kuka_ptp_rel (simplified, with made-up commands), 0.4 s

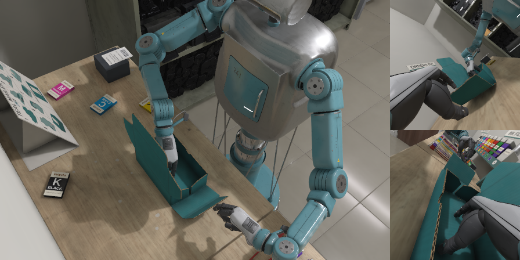R joints 70 22 -86 92 61 -48 9, 472 24 17, 1 0 -100, 45 89 1, 52, tips 15 -1 125, 15 88 128, 6 45 63. L joints 29 42 -5 66 121 -87 -87, 479 309 92, 18 -66 -73, -19 70 -69, 35, tips 15 -12 124, 15 -82 125, 6 -43 74. Torso joints 348. Base. Camera 919 648 1169, -42 -48 -77, -79 61 5

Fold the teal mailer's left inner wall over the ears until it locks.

R: PTP_REL {A1 0.00, A2 0.00, A3 0.01, A4 -0.05, A5 0.06, A6 0.02, A7 -0.06}
R: GRIP(37.5)
L: PTP_REL {A1 1.08, A2 -2.70, A3 -0.67, A4 -6.30, A5 -0.48, A6 -2.04, A7 -5.30}
L: GRIP(35.4)
